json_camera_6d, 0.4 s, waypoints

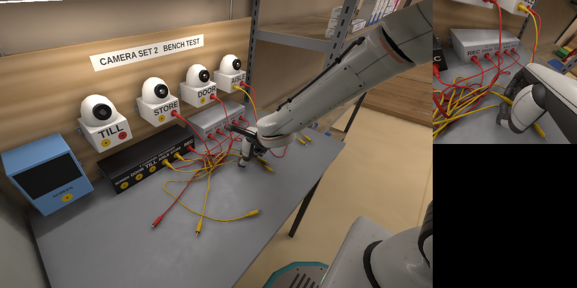R 96 59 790, -26 71 65, 24 -60 76, 6, tips 24 47 155, 25 87 157, 9 62 106, -14 57 94, -30 55 85. Base. Camera 1344, 0 -78 -63
{"arm": {"position": [0.096, 0.059, 0.790], "rotation": [-0.935, -0.354, 0.009, 0.236, -0.604, 0.761], "gripper": 0.006, "thumb": [0.024, 0.047, 0.155], "index": [0.025, 0.087, 0.157], "middle": [0.009, 0.062, 0.106], "ring": [-0.014, 0.057, 0.094], "little": [-0.030, 0.055, 0.085]}, "base": [0.000, 0.000, 0.000]}

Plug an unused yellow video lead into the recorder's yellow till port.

{"arm": {"position": [0.097, 0.060, 0.794], "rotation": [-0.935, -0.355, 0.010, 0.237, -0.605, 0.760], "gripper": 0.007, "thumb": [0.024, 0.047, 0.155], "index": [0.025, 0.087, 0.157], "middle": [0.009, 0.062, 0.106], "ring": [-0.014, 0.057, 0.094], "little": [-0.030, 0.055, 0.084]}, "base": [0.000, 0.000, -0.001]}
